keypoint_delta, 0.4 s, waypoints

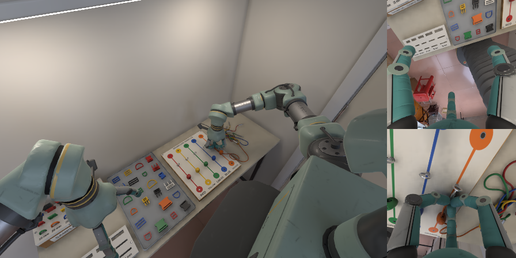R 109 754 581, 0 100 0, 84 0 54, 3, tips 0 -12 132, 4 4 133, -9 5 132. L -206 467 136, 0 100 0, 62 0 78, 142, tips 0 82 147, 71 -41 147, -71 -41 147. Base. Camera 1537, 0 73 69, 100 1 0

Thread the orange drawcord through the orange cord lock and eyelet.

R494500508503500502496500498t500504498i496496496m504498497 L500500500501500500501501500 B500500500
